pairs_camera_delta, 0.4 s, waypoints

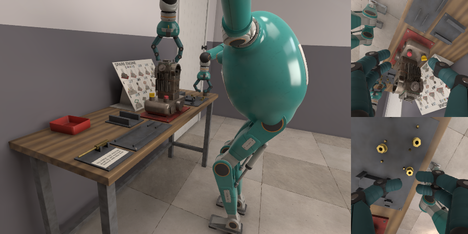R 187 -171 1470, -4 94 33, 100 5 -4, 20, tips 0 -20 130, 12 17 130, -12 17 130. L -34 -253 897, -4 82 57, -100 -4 -2, 63, tips 0 41 145, 12 -39 147, -12 -39 147. Base. Camera 1063, 4 -94 -33

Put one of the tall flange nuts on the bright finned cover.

R: position x=-2 y=+48 z=+18 rotation rx=-0.3 ry=-0.6 rz=+0.2 grip=-1 thumb thumb_x=+0 thumb_y=+1 thumb_z=+0 index index_x=+0 index_y=+0 index_z=+0 middle middle_x=+0 middle_y=+0 middle_z=+0 | L: position x=+0 y=+0 z=+0 grip=+1 thumb thumb_x=+0 thumb_y=+0 thumb_z=+0 index index_x=+0 index_y=-1 index_z=+0 middle middle_x=+0 middle_y=+0 middle_z=+0 | base forward=+0 left=+0 turn_left=+0.0
